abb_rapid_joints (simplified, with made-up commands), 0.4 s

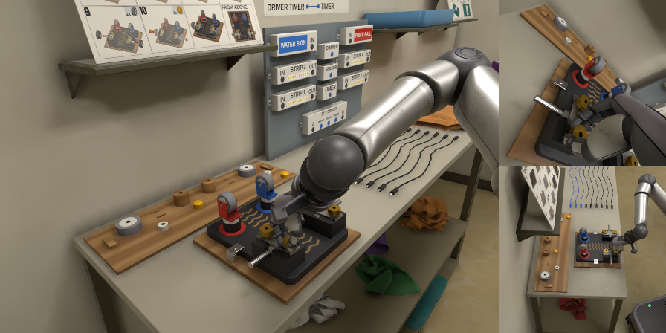R joints 144 62 41 140 -109 -85 111, 400 -200 75, -1 2 -100, 77 -63 -2, 15, tips 17 26 104, 20 51 105, 5 56 105, -8 36 47. Torso joints 703. Base. Camera 247 249 426, 40 -82 -40, -91 -42 -5
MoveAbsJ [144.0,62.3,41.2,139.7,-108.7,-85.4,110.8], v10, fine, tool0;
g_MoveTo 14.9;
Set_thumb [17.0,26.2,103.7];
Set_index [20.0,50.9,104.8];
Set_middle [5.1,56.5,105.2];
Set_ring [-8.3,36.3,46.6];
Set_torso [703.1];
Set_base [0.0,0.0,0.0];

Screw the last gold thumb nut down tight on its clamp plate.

MoveAbsJ [139.1,48.7,44.3,131.5,-94.3,-95.2,139.8], v150, fine, tool0;
g_MoveTo 0.5;
Set_thumb [16.1,36.7,101.2];
Set_index [18.7,47.7,103.5];
Set_middle [5.3,47.7,101.9];
Set_ring [-8.2,35.7,47.1];
Set_base [0.0,-0.1,0.0];
